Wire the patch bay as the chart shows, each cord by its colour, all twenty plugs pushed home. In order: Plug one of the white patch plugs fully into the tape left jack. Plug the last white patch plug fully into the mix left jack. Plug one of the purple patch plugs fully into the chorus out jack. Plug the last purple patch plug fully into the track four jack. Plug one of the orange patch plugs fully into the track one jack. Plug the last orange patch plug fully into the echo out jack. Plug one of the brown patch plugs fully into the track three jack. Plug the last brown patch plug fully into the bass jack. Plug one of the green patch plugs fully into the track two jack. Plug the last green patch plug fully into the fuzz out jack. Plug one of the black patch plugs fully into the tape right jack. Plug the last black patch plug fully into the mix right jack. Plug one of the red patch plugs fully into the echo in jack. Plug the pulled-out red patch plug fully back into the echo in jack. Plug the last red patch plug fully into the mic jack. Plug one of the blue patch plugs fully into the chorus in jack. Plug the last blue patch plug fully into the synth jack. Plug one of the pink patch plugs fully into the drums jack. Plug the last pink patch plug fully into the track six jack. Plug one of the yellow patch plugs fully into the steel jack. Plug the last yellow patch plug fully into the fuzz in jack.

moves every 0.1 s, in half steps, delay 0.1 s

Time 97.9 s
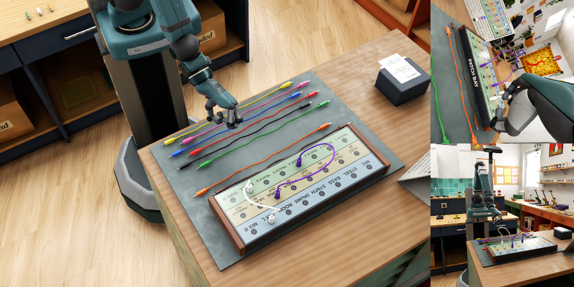C553 R481736437493594467574483435012t518528606i518566608m506543574e434618512

R392534448527566472500
R414554459522552476500
R442570471514538483500
R467570484507522490500
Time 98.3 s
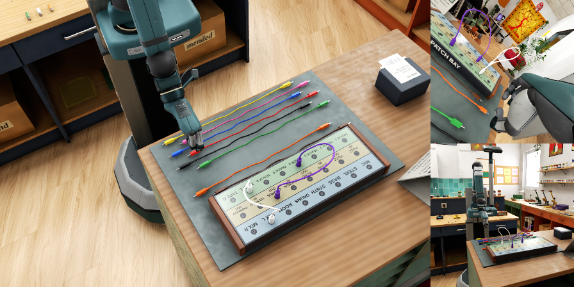C553 R463745430502599486538486409012t518528606i518566608m506543574e432622502

R483556493502510497500
R492530497
hold
R498500499500500500500
